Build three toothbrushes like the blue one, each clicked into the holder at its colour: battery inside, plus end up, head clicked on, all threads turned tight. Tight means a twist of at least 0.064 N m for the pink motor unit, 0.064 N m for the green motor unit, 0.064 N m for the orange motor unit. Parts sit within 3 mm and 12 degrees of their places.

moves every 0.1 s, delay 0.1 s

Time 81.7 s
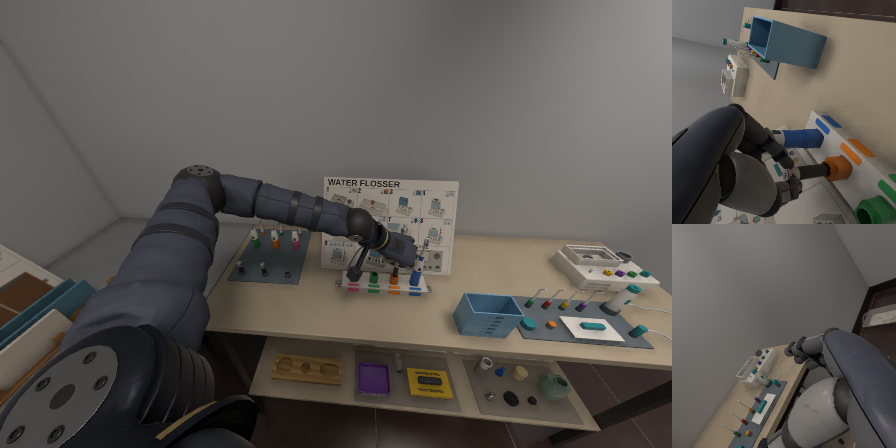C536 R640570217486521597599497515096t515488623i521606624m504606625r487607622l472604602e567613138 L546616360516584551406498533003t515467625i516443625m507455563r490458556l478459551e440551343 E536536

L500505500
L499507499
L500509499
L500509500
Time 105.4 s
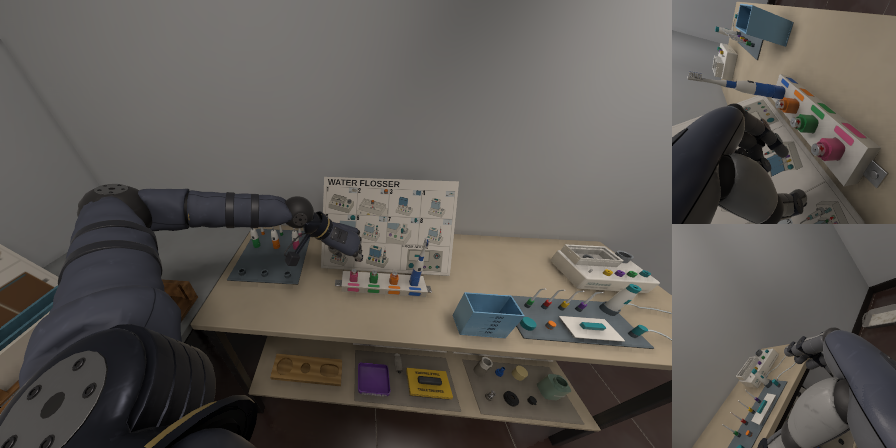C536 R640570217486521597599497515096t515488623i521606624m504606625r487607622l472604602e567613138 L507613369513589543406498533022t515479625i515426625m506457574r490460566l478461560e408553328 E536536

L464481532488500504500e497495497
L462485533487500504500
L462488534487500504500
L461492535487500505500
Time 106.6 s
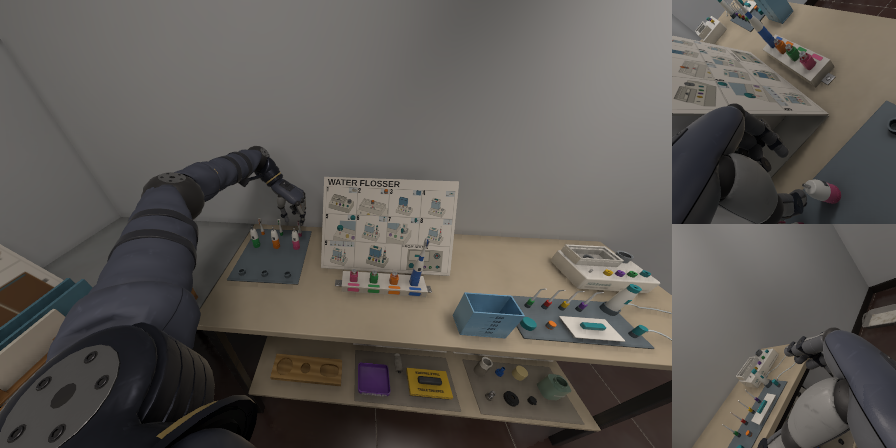C536 R640570217486521597599497515096t515488623i521606624m504606625r487607622l472604602e567612138 L466610403501600500406501534022t515479625i515426625m506457574r490460566l478461560e428553339 E536536

hold
hold
hold
hold
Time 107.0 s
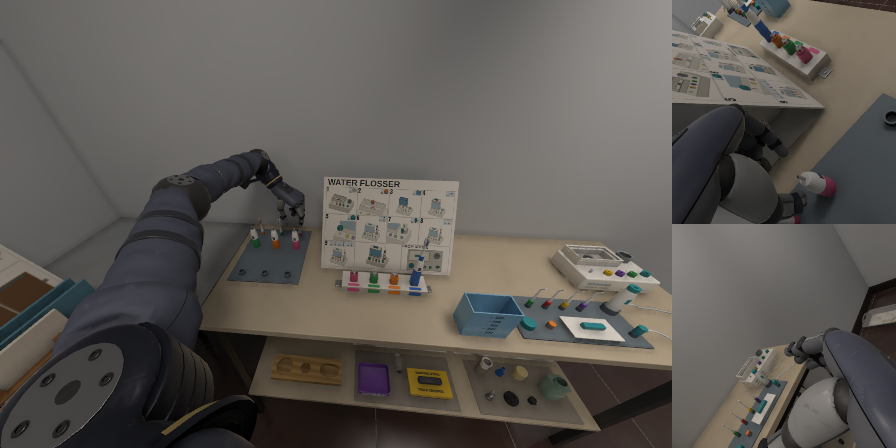C536 R640570217486521597599497515096t515488623i521606624m504606625r487607622l472604602e567613138 L465612404500600500406500534022t515479625i515426625m506457574r490460566l478461560e430554340 E536536

L500508500
L500516500
L500519500
L500519500
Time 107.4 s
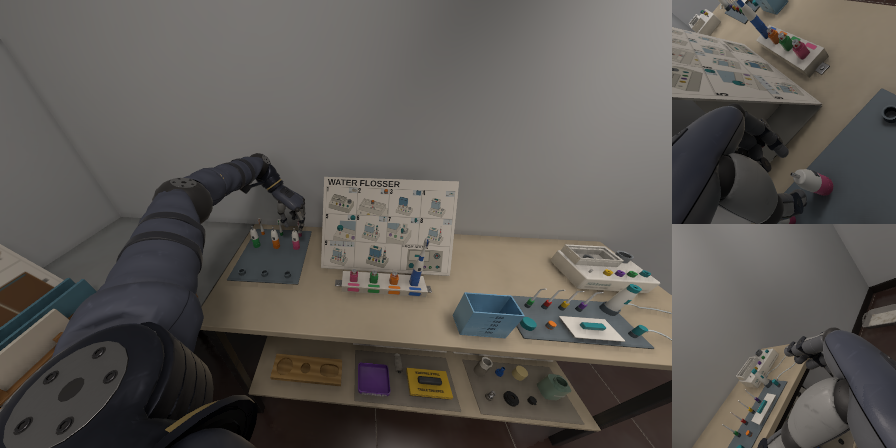C536 R640570217486521597599497515096t515488623i521606624m504606625r487607622l472604602e567612138 L465616404500600500406500534022t515479625i515426625m506457574r490460566l478461560e430556340 E536536

L500518500
L500516500
L499512500
L499508500
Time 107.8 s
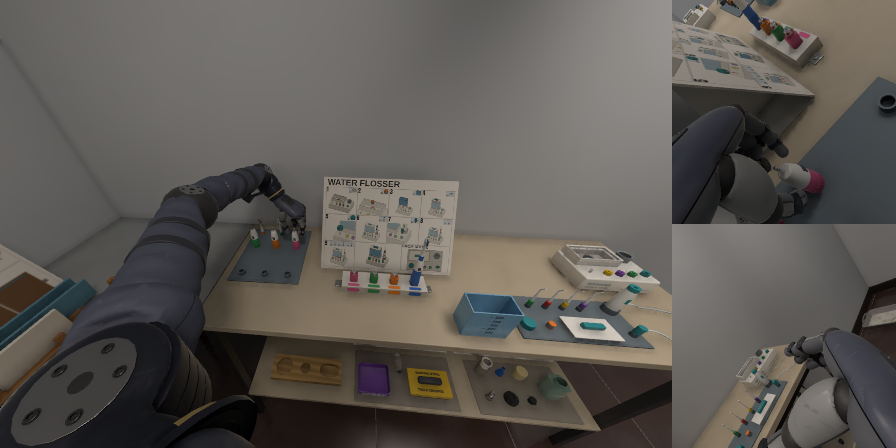C536 R640570217486521597599497515096t515488623i521606624m504606625r487607622l472604602e567612138 L465624404500600500406500534022t515479625i515426625m506457574r490460566l478461560e432560341 E536536

L500504500
hold
hold
hold
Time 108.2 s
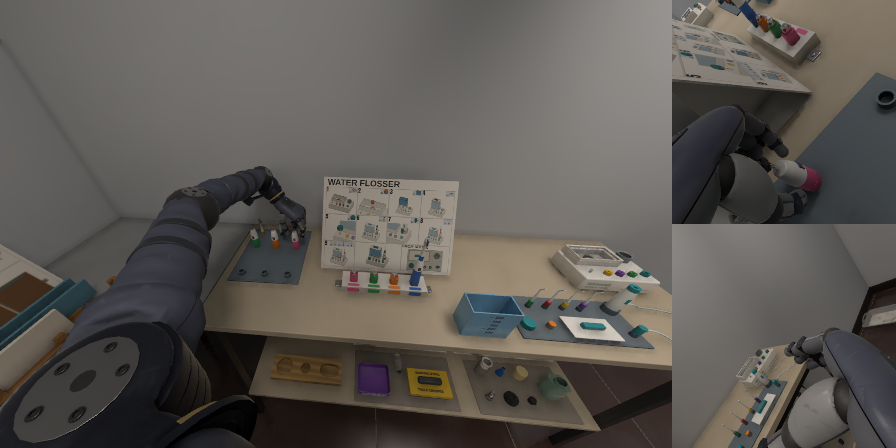C536 R640570217486521597599497515096t515488623i521606624m504606625r487607622l472604602e567612138 L465625404500600500406500534022t515479625i515426625m506457574r490460566l478461560e432561341 E536536

Lt500494500i500505500
hold
Lt500494500i500505500
Lt500495500i500505500
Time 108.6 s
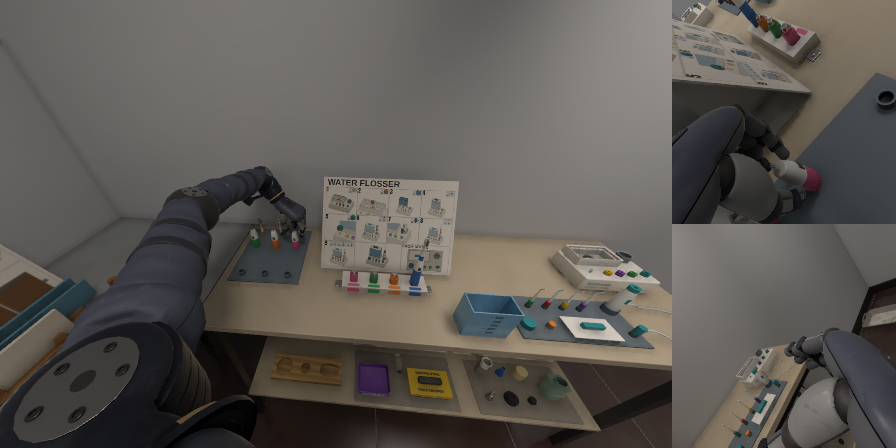C536 R640570217486521597599497515096t515488623i521606624m504606625r487607622l472604602e567612138 L465625404500600500406500534016t515474625i515430625m506457574r490460566l478461560e432561341 E536536

Lt500495500i500505500
Lt500495500i500505500
Lt499495500i500506500
Lt500496499i500504499
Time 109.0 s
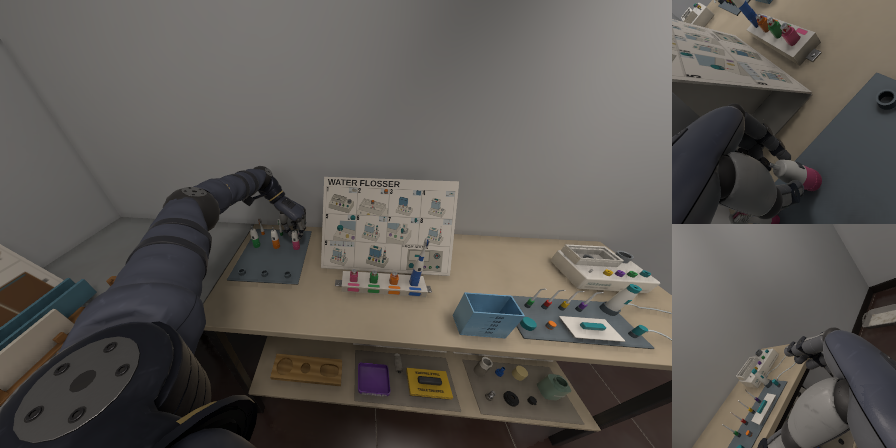C536 R640570217486521597599497515096t515488623i521606624m504606625r487607622l472604602e567612138 L465625404500600500406500534009t515470625i515434626m506457574r490460566l478461560e432561341 E536536

Lt501490497i502510497m500499498r500500498l501499498
Lt502484494i503516494m500500497r500500497
L500497500t502483494i502517494m500500497l501500497
L500490500t502482494i502517494m500500497r500500497l501500497
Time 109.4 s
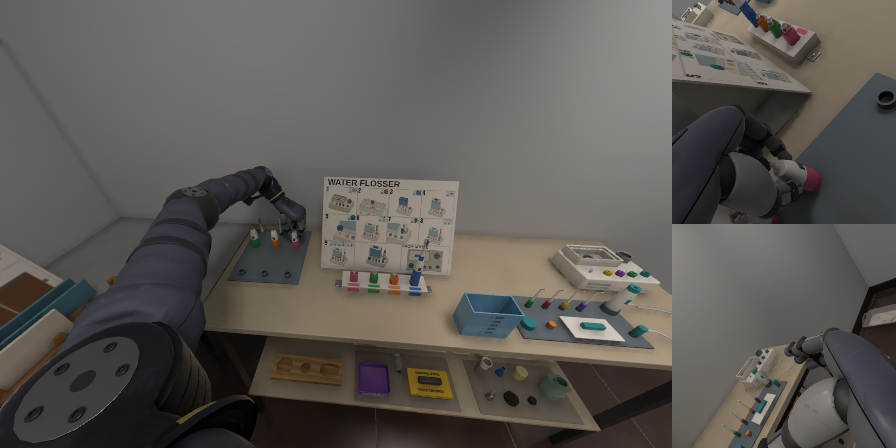C536 R640570217486521597599497515096t515488623i521606624m504606625r487607622l472604602e567612138 L465625404500600500406500534007t515469624i516436625m506456572r490460563l479460558e432561341 E536536

L502484498500495500500m500500497r500500497
L505481493500487500500m500500497l500500498
L509481487500478500500m500500497r500500497l500500498
L513481483500470500500
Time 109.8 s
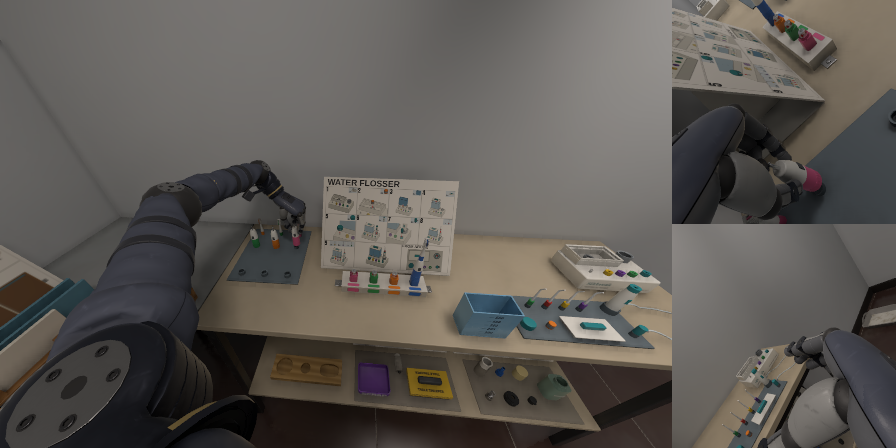C536 R640570217486521597599497515096t515488623i521606624m504606625r487607622l472604602e567612138 L467619402499600500402499520007t515469624i516436625m506456568r491460560l479461555e425557338 E536536

L516482481500466500500m500500497r500499497l500499498
L518484481500465499500
L518487482500465499500m500500497r499499498l500499498
L518489484500466500500
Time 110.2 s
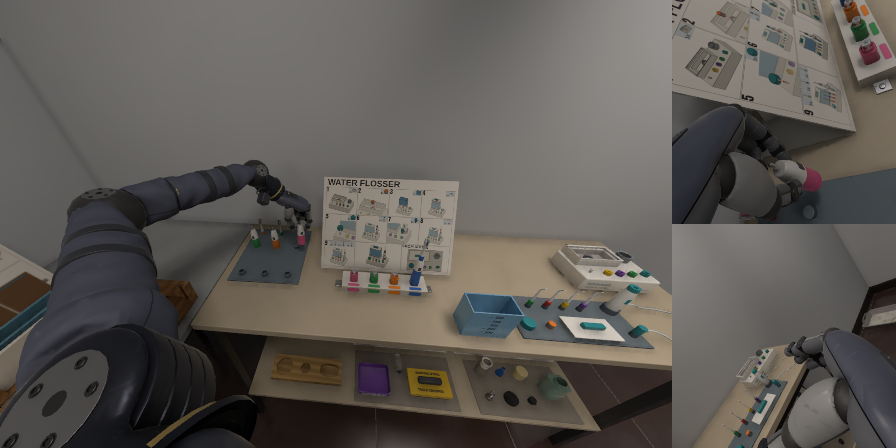C536 R640570217486521597599497515096t515488623i521606624m504606625r487607622l472604602e567613138 L474611394499600500405499469007t515468624i516436625m506456565r491459557l479460553e407554327 E536536

L517491485500467500500
L516492485499468499500m500499499r500498499l500499499
L516493486499467499500
L516493487500466500500
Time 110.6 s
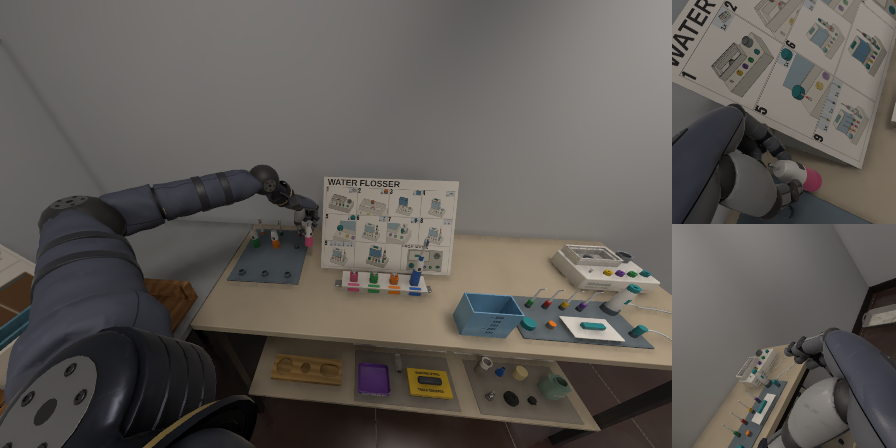C536 R640570217486521597599497515096t515488623i521606624m504606625r487607622l472604602e567612138 L481607387500600499431499428008t515468624i516436625m506456563r490458556l478459551e401555321 E536536

L517494486500464500500
L519494485500461500500
L520494485500459500500e532483524
L521494484500457500500e543480528
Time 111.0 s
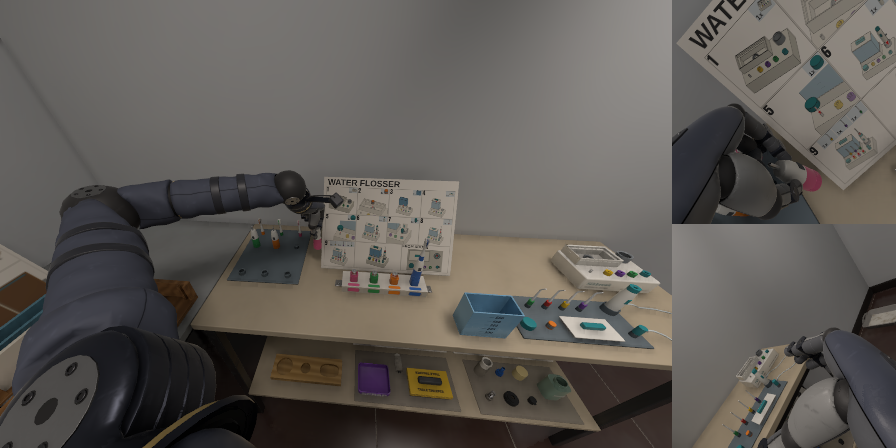C536 R640570217486521597599497515096t515488623i521606624m504606625r487607622l472604602e567613138 L489605381500600499480500402008t515468624i516436625m506455563r490457556l478458551e406552326 E536536

L522495483500456500500e552481529
L524498482500456501500e557482527
L524499482500456501500
L525500481499456500500e563490518
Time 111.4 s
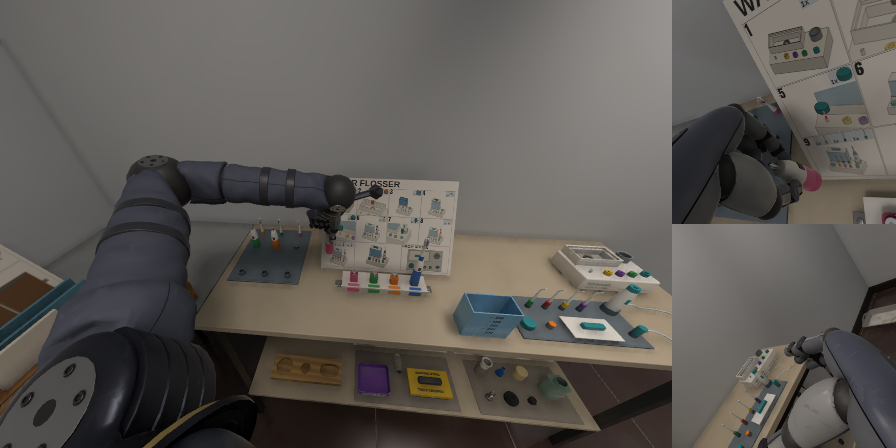C536 R640570217486521597599497515096t515488623i521606624m504606625r487607622l472604602e567612138 L500603372501600501552501414008t515468624i516436625m506455563r490457556l478458551e433543340 E536536

L526501481499459500500e561481510
L525504482499463501500e558476503
L522505485499468500500e549484500
L520508489500474500500e538496500
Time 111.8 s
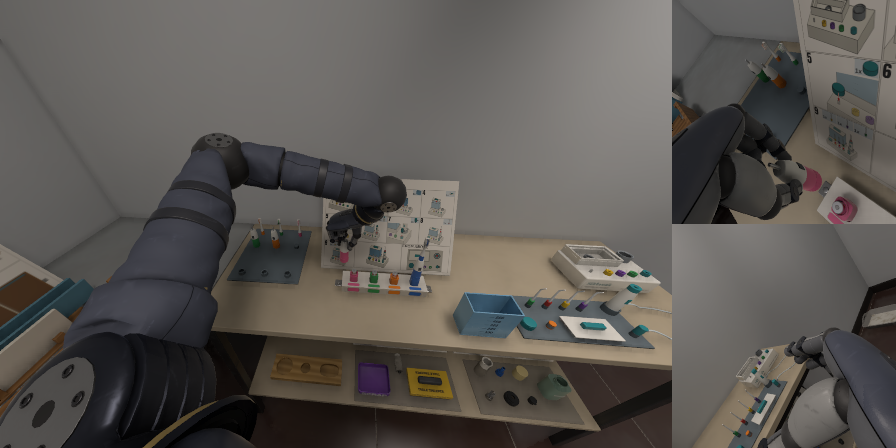C536 R640570217486521597599497515096t515488623i521606624m504606625r487607622l472604602e567612138 L510604365500600501587500451008t515468624i516436625m506455563r490457556l478458551e453536343 E536536

L514512493500481500500e529499499
L508514497499489500500e518500499
L504510499499494499500t503482494i502516495e509502500
L501505500e503501500
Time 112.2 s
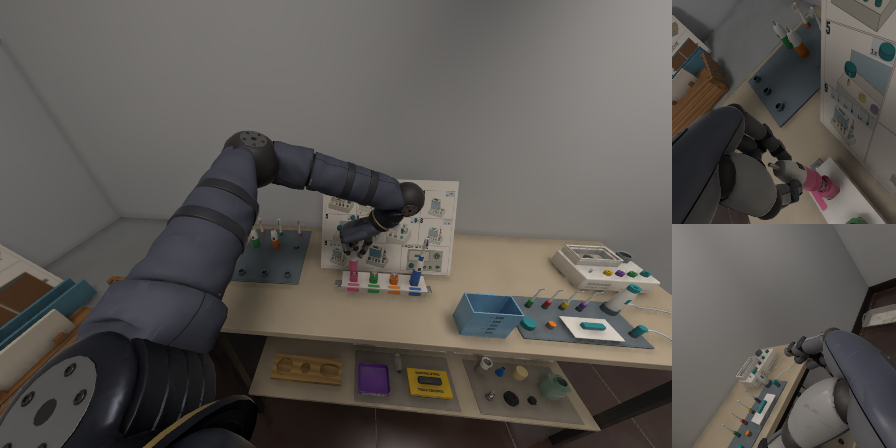C536 R640570217486521597599497515096t515488623i521606624m504606625r487607622l472604602e567613138 L515610363500600500597500475008t515468624i515436625m506455563r490457556l478458551e467536342 E536536

L500501500500500500500
hold
hold
L500502501501500500500
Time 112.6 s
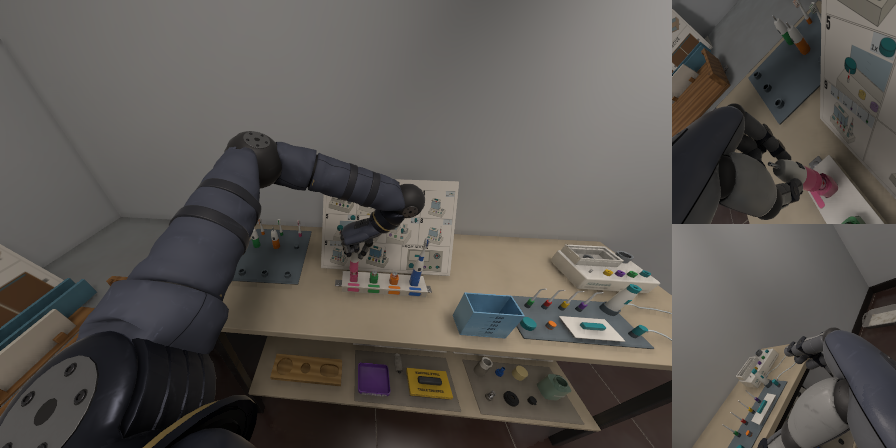C536 R640570217486521597599497515096t515488623i521606624m504606625r487607622l472604602e567613138 L516610363500600500597500475008t516468624i515436625m506455563r490457556l478458551e467536342 E536536

L501504501
L501505500
L501504500
L500505500500500501500
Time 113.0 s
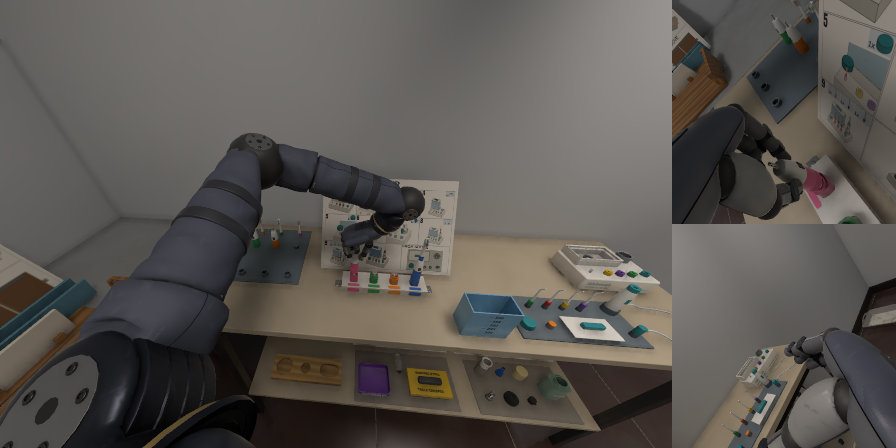C536 R640570217486521597599497515096t515488623i521606624m504606625r487607622l472604602e567613138 L516612363500600501597500475008t516468624i515436625m506455563r490457556l478458551e468536342 E536536

L500506500
L500506500
L500506500
hold
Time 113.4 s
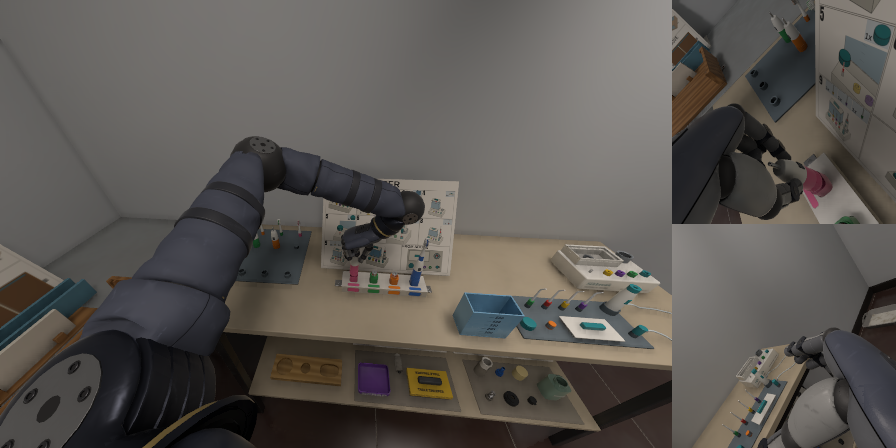C536 R640570217486521597599497515096t515488623i521606624m504606625r487607622l472604602e567613138 L516614363499600501597501475008t516468624i515436625m506455563r490457556l478458551e469538343 E536536

hold
hold
L499501500500515500500
L499501500500531500500
L499501499500541500500e478490499
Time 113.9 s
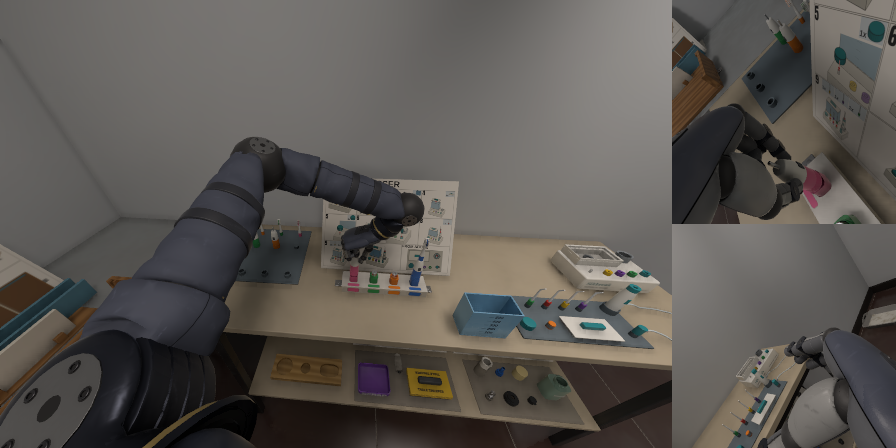C536 R640570217486521597599497515096t515488623i521606624m504606625r487607622l472604602e567613138 L516614363499600501594501466008t516468624i515436625m506455563r490457556l478458551e468538343 E536536

L499501499500547500500
L499501499499551500500
L499501499499551500500e451508499
L499501500500551499500t500483494i503518494e445519497
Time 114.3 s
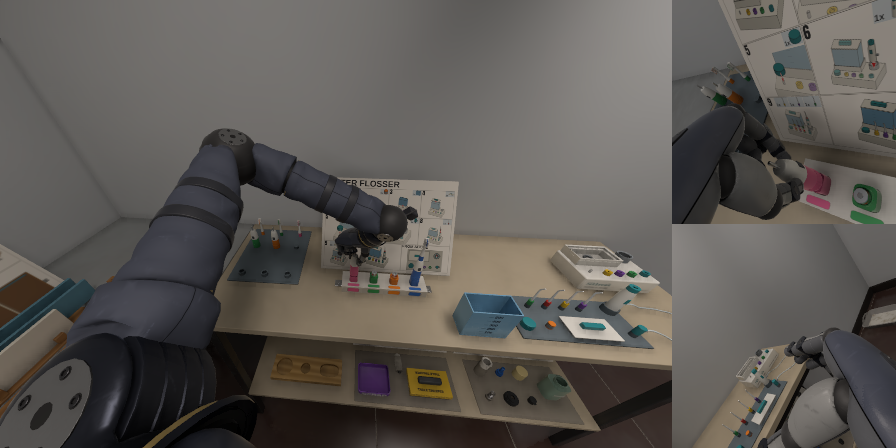C536 R640570217486521597599497515096t515488623i521606624m504606625r487607622l472604602e567613138 L516615363500600501551501414008t517468624i515436625m506455563r490457556l478458551e455534342 E536536

L499501500500551499500
L499502500500551500500
L499502500500550500500e451521486
L498501500499546499500
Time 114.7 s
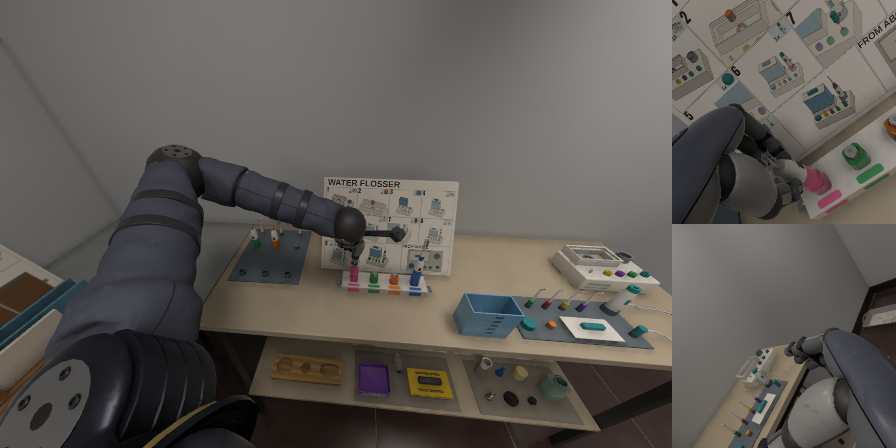C536 R640570217486521597599497515096t515488623i521606624m504606625r487607622l472604602e567613138 L516615363500600501476501403008t516468624i515436625m506455563r490457556l478458551e432541339 E536536

L498502501499542499500
L499502501500539500500
L499501501499535500500
L499502502499532500500
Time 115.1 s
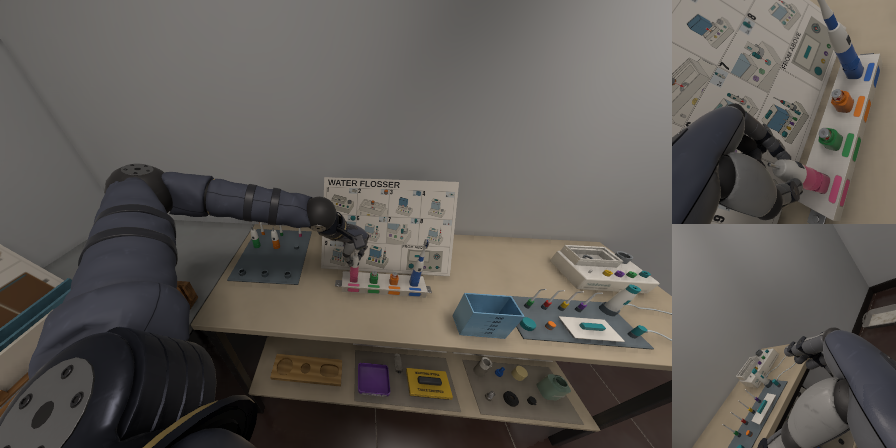C536 R640570217486521597599497515096t515488623i521606624m504606625r487607622l472604602e567613138 L515615363500600500421501438008t516468624i515436625m506455563r490457556l478458551e419547334 E536536

L499502502499531500500
L499501501499532500500e502515503
L500501501499533500500e505521505
L499501501499535500500e511523508
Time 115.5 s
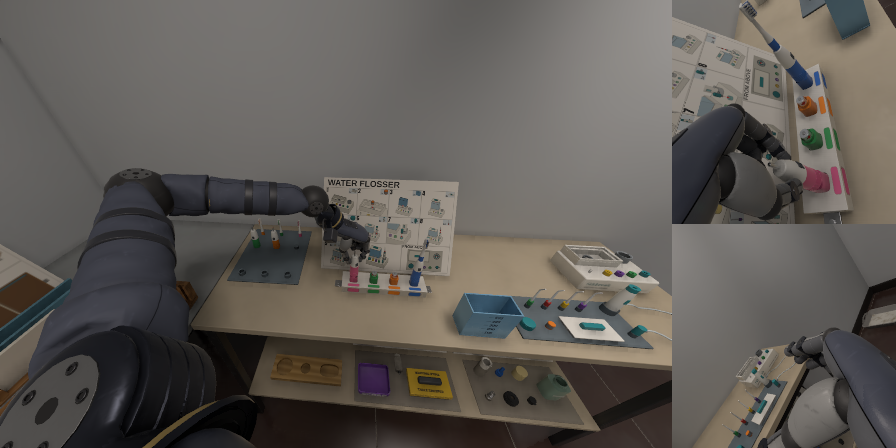C536 R640571217486521597599497515096t515488623i521606624m504606625r487607622l472604602e567613138 L515615363500600500402500482008t516468624i515436625m506455563r490457556l478458551e418550334 E536536

L500501501499542500500
L500501501499548500500
L501501501500551500500
L501501501500551500500
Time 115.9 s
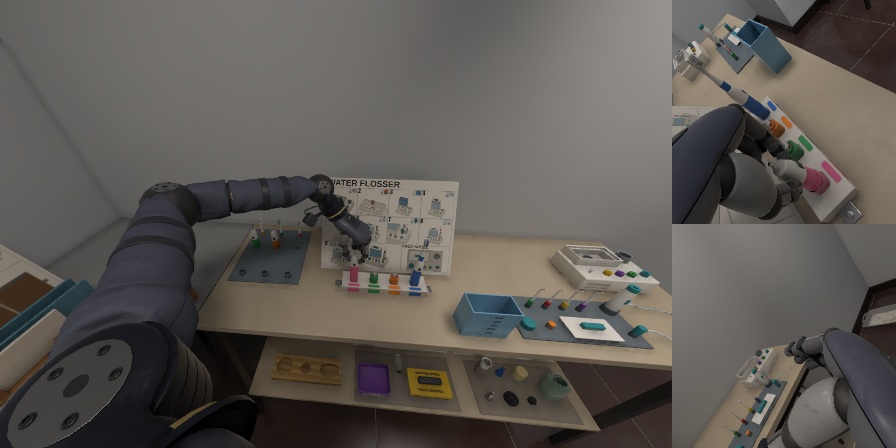C536 R640570217486521597599497515096t515488623i521606624m504606625r487607622l472604602e567613138 L515615363500600499410501543007t516468624i515436625m506455563r490457556l478458551e427557339 E536536

L501501501500551500500e550502514
L501501501500551501500e553495512
L501501500500551501500
L502501500501552501500e548495503
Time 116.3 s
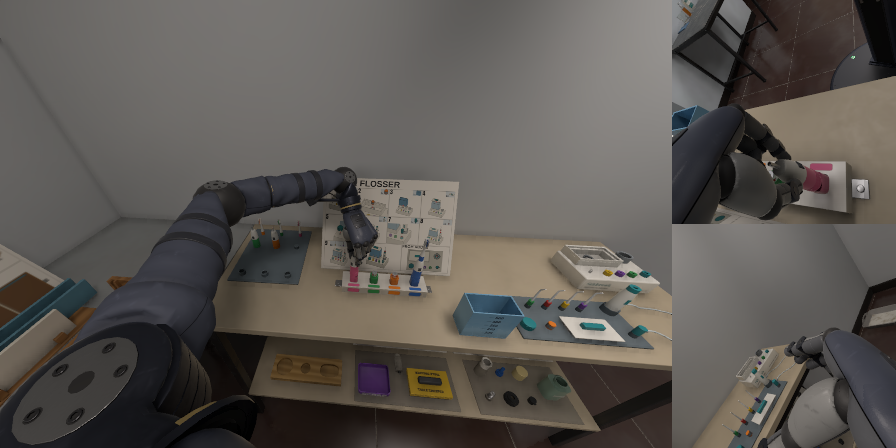C536 R640570217486521597599497515096t515488623i521606624m504606625r487607622l472604602e567613138 L516615364500600499475501597008t516468624i515436625m506455563r490457556l478458551e452558345 E536536

L502501500501552501500
L501501501501551502500e537493499
L501500500501551502500e530487498
L501500500501545501500e520481497
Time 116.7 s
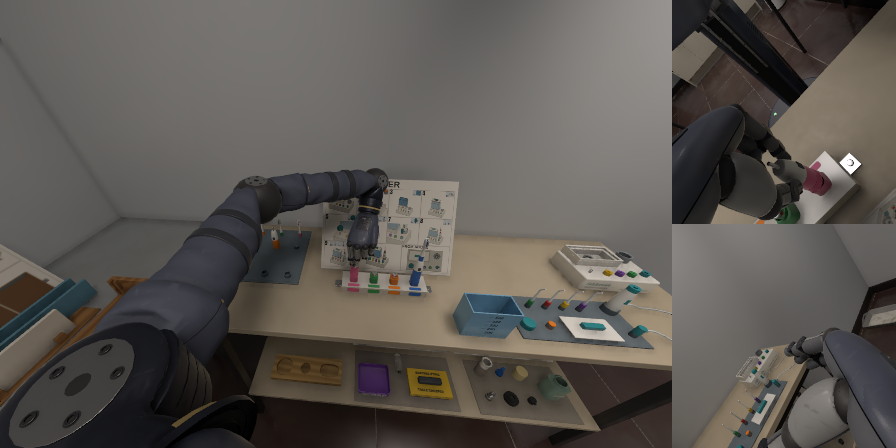C536 R640570217486521597599497515096t515488623i521606624m504606625r487607622l472604602e567613138 L516615363500600499542501591007t516468624i515436625m506455563r490457556l478458551e465556345 E536536

L500500501501525501500
L500500501501508501500
hold
hold
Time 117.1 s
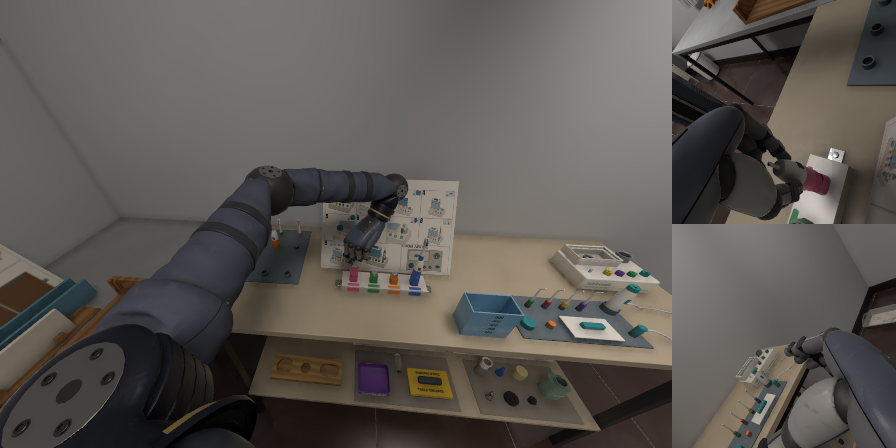C536 R640570217486521597599497515096t515488623i521606624m504606625r487607622l472604602e567612138 L516615363499600500575501566008t516468624i515436625m506455563r490457556l478458551e470551345 E536536

Lt500489497i502512497
Lt500497499i500503499
Lt500501500i500499500
Lt500502500i500498500
Lt500503500i500497500
Lt500506500i500495500m500500501r500500501l500500501
Lt500507500i500494500m500501505r500502504l500502504
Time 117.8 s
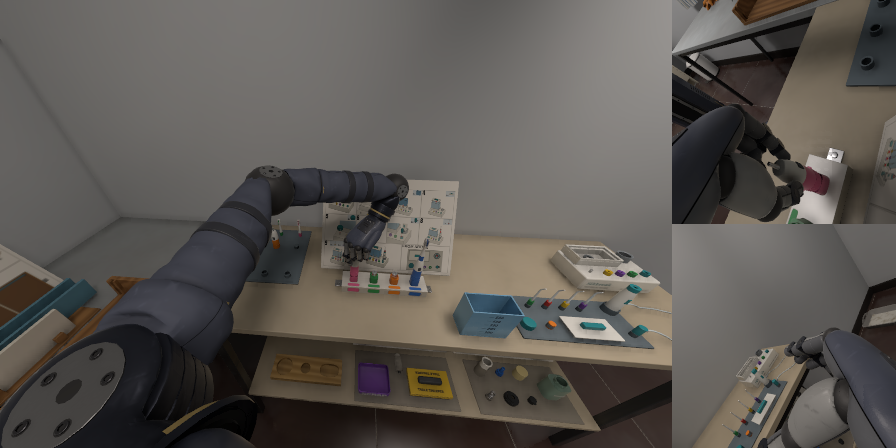C536 R640570217486521597599497515096t515488623i521606624m504606625r487607622l472604602e567612138 L516615363499600500575501566012t515471624i515433625m506455563r490457556l478458551e470551345 E536536

Li500497500m500502507r500501503l500501503
Lm500501507r500502506l501502505
Lm500500506l500500503
L500500500500495500500m500500502r500500504l500500503
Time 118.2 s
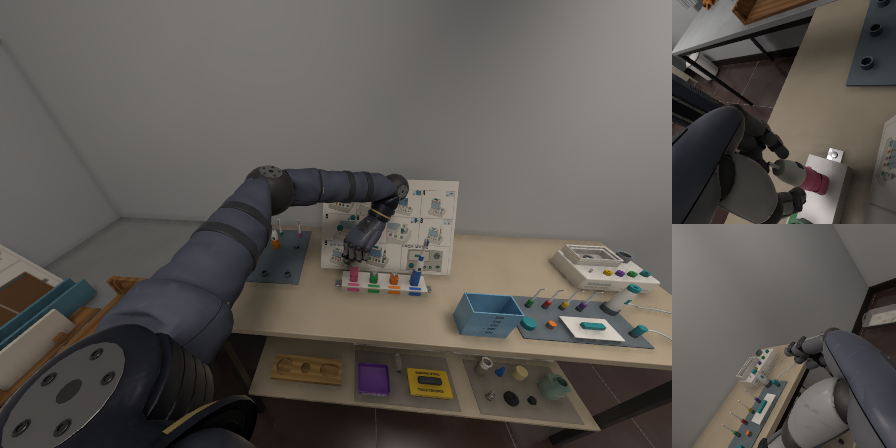C536 R640570217486521597599497515096t515488623i521606624m504606625r487607622l472604602e567612138 L516615363499600500575501566020t515477624i515428626m506457570r490459561l478460556e470551345 E536536

L499500500500482500500m500500502r500500502l500500502
L499500500500469500500m500499502r500500502e490502501
L498501500500459499500r500500502
L499500500500453499500r500500502l501500501
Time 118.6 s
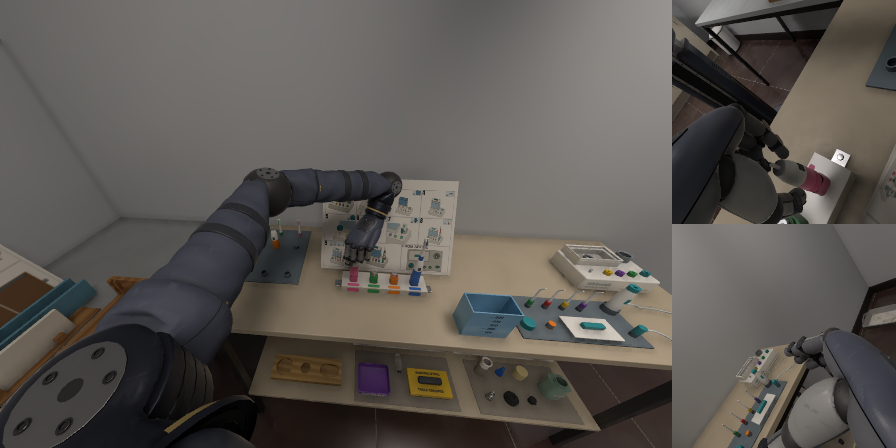C536 R640570217486521597599497515096t515488623i521606624m504606625r487607622l472604602e567613138 L516615363498600500556501583020t515478624i515428626m506457573r490459564l478460558e468552345 E536536

L499500500500451500500m500500501e467504501
L499500499500450500500
L500500499500450499500e454499496
L499500499500450499500
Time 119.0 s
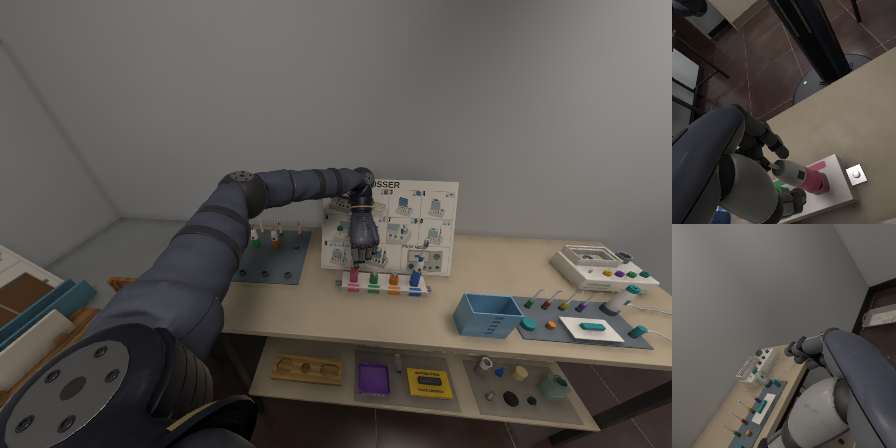C536 R640571217486521597599497515096t515488623i521606624m504606625r487607622l472604602e567613138 L516616363498600499485500599020t515478624i515428626m506456574r490459566l479460559e454555345 E536536

L499499499500450499500e451497490
L500499500500450499500
L500500500501450500500
L500500500501452500500e464491485
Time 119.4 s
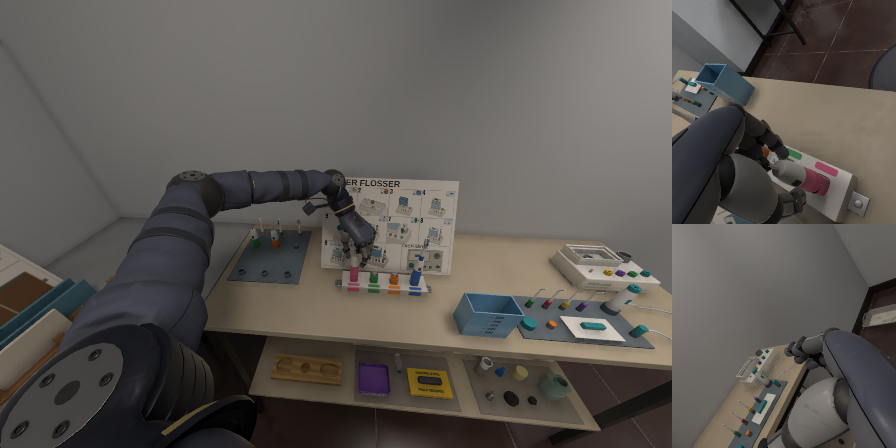C536 R640570217486521597599497515096t515488623i521606624m504606625r487607622l472604602e567612138 L516615363499600498421500561020t515478624i515428626m506457574r490459566l479460559e434553341 E536536

L500499499500458499500
L500499499500463499500e480488489
L500500500501465500500
L500500500500467500500
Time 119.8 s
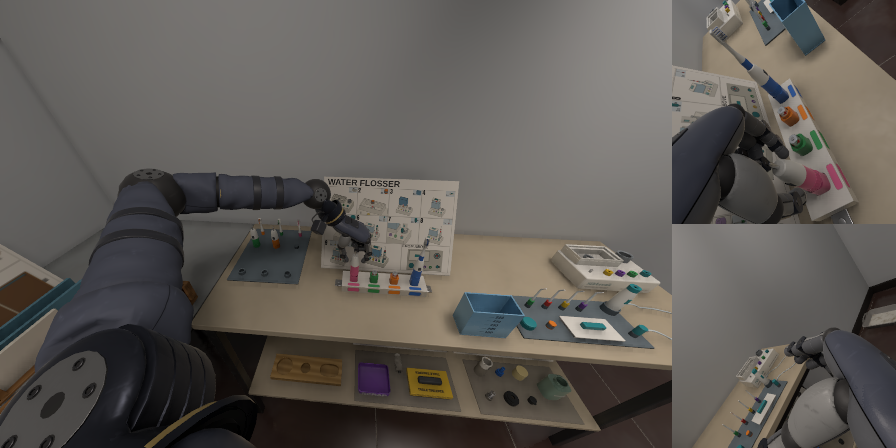C536 R640570217486521597599497515096t515488623i521606624m504606625r487607622l472604602e567612138 L516615363500600499400500500020t515478624i515428626m506457574r490459566l479460559e421549336 E536536

L500500499500468500500e493498496
L500500500500468500500
L500500501500467500500
L501500501500466500500
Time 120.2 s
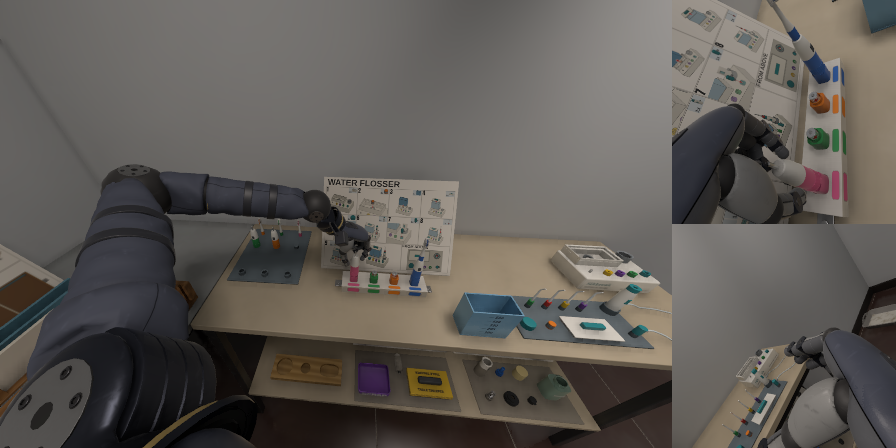C536 R640570217486521597599497515096t515488623i521606624m504606625r487607622l472604602e567613138 L516615363500600499412500452020t515478624i515428626m506457574r490459566l479460559e418547334 E536536

L501500501501462500500
L500500501501456500500e526495512
L500499501500452500500
L500500500500450500500e544491515
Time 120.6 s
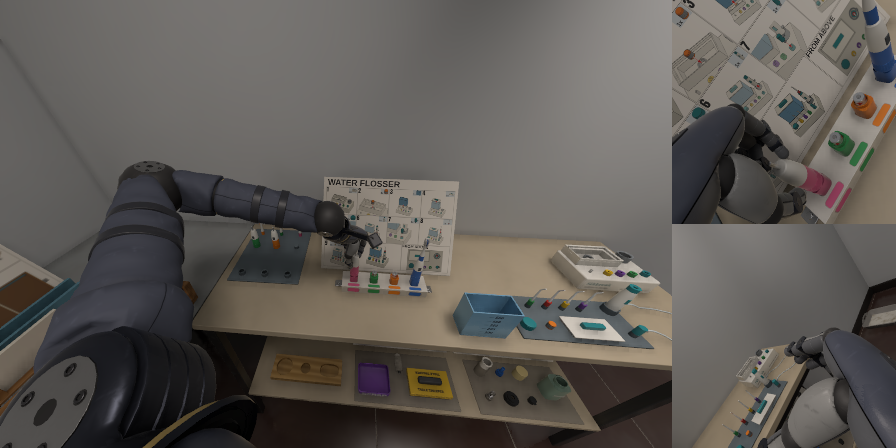C536 R640570217486521597599497515096t515488623i521606624m504606625r487607622l472604602e567613138 L516615363501600500453500412020t515478624i515428626m506457574r490459566l479460559e425546337 E536536

L500500500501449500500
L500500500500449501500
L500500500499449501500e547500509
L500500500500450501500
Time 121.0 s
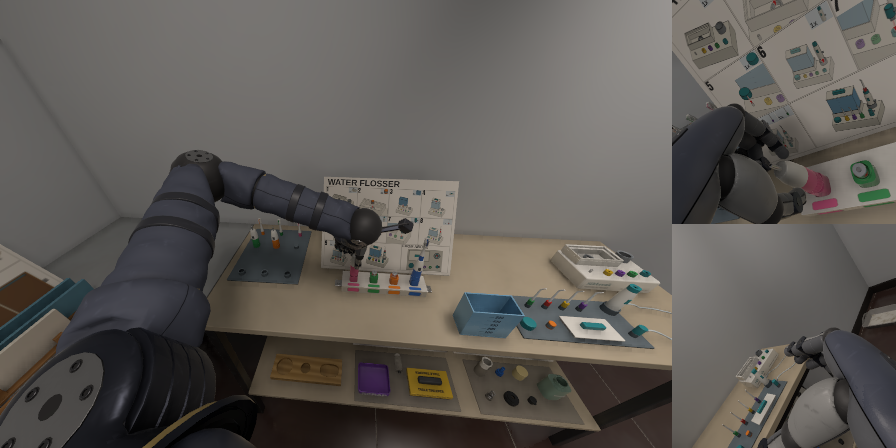C536 R640570217486521597599497515096t515488623i521606624m504606625r487607622l472604602e567612138 L516615364501600501527501404020t515478624i515428626m506457574r490459566l479460559e444544343 E536536

L500500499500458501500e535503503
L500501499499477501500
hold
hold
